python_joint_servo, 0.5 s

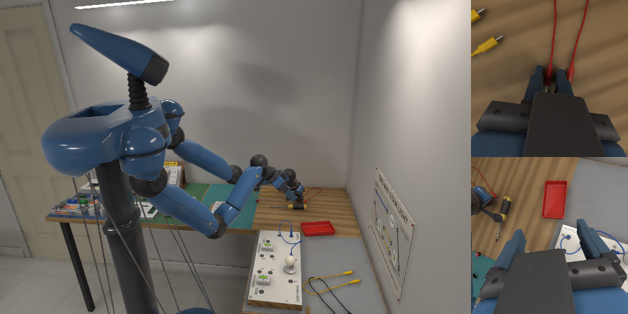R joints -41 32 98 -15 -94 21, 585 147 237, 60 18 -78, 25 -97 -3, 89. L joints 17 43 41 -17 -58 34, 717 470 15, 35 36 -87, 72 -70 0, 24. Torso joints 676. Base. Camera 332 -1032 888, 2 93 -36, 100 -4 -6
right.servo_j([-0.717, 0.565, 1.712, -0.265, -1.638, 0.365])
right.gripper.move(0.089)
left.servo_j([0.301, 0.747, 0.721, -0.288, -1.017, 0.596])
left.gripper.move(0.024)
torso.move(0.676)
base.move(0.000, 0.000, 0.000)

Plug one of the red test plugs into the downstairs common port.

right.servo_j([-0.717, 0.567, 1.708, -0.265, -1.637, 0.365])
left.servo_j([0.301, 0.752, 0.705, -0.290, -1.006, 0.600])
left.gripper.move(0.000)
